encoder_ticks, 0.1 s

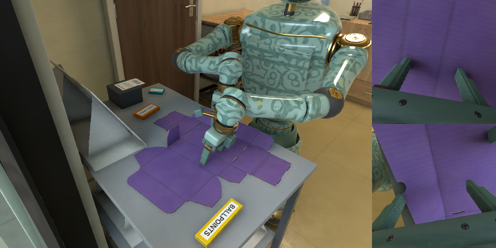R joints 89 16 -75 101 119 -129 36, 495 -25 39, 6 0 -100, 100 2 6, 108. L joints 89 10 -66 57 109 -107 -14, 649 43 17, 0 -25 -97, -100 0 0, 78. Torso joints 190. Base. Camera 1159 381 534, -62 -55 -55, -66 75 0
3064,2227,1197,3196,3400,585,2453,108,3063,2157,1298,2693,3293,834,1893,78,190,0,0,2048

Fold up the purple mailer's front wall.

3059,2235,1195,3232,3398,582,2493,106,3050,2155,1295,2691,3283,846,1882,81,189,0,0,2048
